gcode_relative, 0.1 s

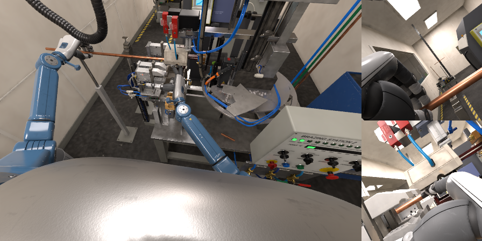R 803 229 1045, 53 84 -13, 79 -43 44, 136, tips 86 -28 159, 32 168 168, 4 210 153, -14 54 83, -30 53 77. L 891 702 1104, 71 0 -71, -71 1 -71, 8, tips 21 -52 176, 28 -81 178, 6 -82 177, -17 -78 171, -40 -79 155. Camera 128 15 1602, 56 8 -82, 15 -99 0

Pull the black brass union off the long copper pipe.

T1 G91 G1 X0.0 Y0.0 Z0.0 A0.0 B-0.1 C0.2 S136.3
T2 G91 G1 X0.0 Y0.0 Z0.0 A0.0 B0.0 C0.0 S0.0
